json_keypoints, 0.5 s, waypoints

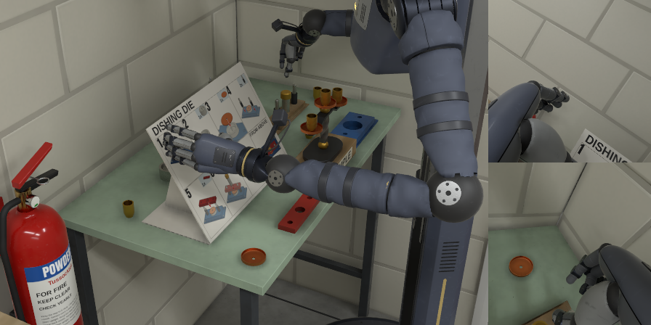R 219 -546 144, 21 -5 -98, 15 -99 8, 23, tips 15 20 124, 15 73 126, 6 44 74, -10 40 66, -21 39 60. L 476 133 303, 36 -91 -18, -90 -29 -32, 96, tips 15 12 123, 21 -106 124, 4 -106 125, -13 -107 122, -28 -104 102. Base. Camera 447 1399 989, -4 -86 -51, -100 6 -2
{"right": {"points": [193.6, -540.9, 260.8, 215.4, -525.0, 141.9, 221.9, -567.7, 145.3], "thumb": [14.7, 20.3, 124.3], "index": [14.9, 73.5, 125.6], "middle": [6.3, 43.8, 74.2], "ring": [-9.7, 40.2, 65.6], "little": [-21.4, 38.7, 59.7]}, "left": {"points": [432.7, 242.6, 325.3, 423.8, 115.9, 284.9, 528.4, 150.0, 321.6], "thumb": [15.0, 12.0, 123.1], "index": [21.1, -105.6, 124.2], "middle": [4.0, -106.2, 125.3], "ring": [-12.6, -106.9, 121.5], "little": [-28.1, -104.4, 102.2]}, "base": [0.0, 0.0, 0.000]}

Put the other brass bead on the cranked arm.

{"right": {"points": [37.3, -559.1, 190.7, 80.4, -556.5, 76.6, 62.3, -597.3, 77.5], "thumb": [14.7, 18.7, 124.3], "index": [14.9, 75.4, 125.7], "middle": [6.4, 43.9, 74.8], "ring": [-9.7, 39.7, 65.4], "little": [-21.2, 38.6, 59.7]}, "left": {"points": [432.9, 242.5, 325.1, 424.1, 115.8, 284.7, 528.7, 149.9, 321.4]}}
